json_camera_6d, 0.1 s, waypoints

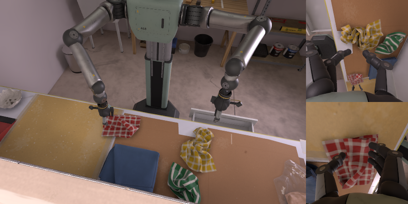R -299 113 1263, 0 61 79, 5 -79 61, 57, tips 0 -38 145, 23 37 146, 0 37 146, -23 36 147. L 341 80 1034, -4 73 68, -29 64 -71, 28, tips 0 24 145, 23 -101 130, 0 -22 147, -23 -102 129. Base. Camera 1979, 1 -61 -79
{"right": {"position": [-0.299, 0.113, 1.263], "rotation": [-0.998, -0.046, 0.031, 0.055, -0.793, 0.607], "gripper": 0.057, "thumb": [0.000, -0.038, 0.145], "index": [0.023, 0.037, 0.146], "middle": [0.000, 0.037, 0.146], "ring": [-0.023, 0.036, 0.147]}, "left": {"position": [0.341, 0.080, 1.034], "rotation": [0.956, 0.229, -0.185, -0.292, 0.644, -0.707], "gripper": 0.028, "thumb": [0.000, 0.024, 0.145], "index": [0.023, -0.101, 0.130], "middle": [0.000, -0.022, 0.147], "ring": [-0.023, -0.102, 0.129]}, "base": [0.000, 0.000, 0.000]}

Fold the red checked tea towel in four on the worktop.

{"right": {"position": [-0.297, 0.107, 1.267], "rotation": [-0.999, -0.041, 0.024, 0.047, -0.795, 0.605], "gripper": 0.058, "thumb": [0.000, -0.038, 0.145], "index": [0.023, 0.037, 0.146], "middle": [0.000, 0.037, 0.146], "ring": [-0.023, 0.037, 0.146]}, "left": {"position": [0.342, 0.080, 1.034], "rotation": [0.952, 0.236, -0.192, -0.302, 0.642, -0.705], "gripper": 0.028, "thumb": [0.000, 0.025, 0.145], "index": [0.023, -0.102, 0.130], "middle": [0.000, -0.023, 0.147], "ring": [-0.023, -0.102, 0.130]}, "base": [0.000, 0.000, 0.000]}
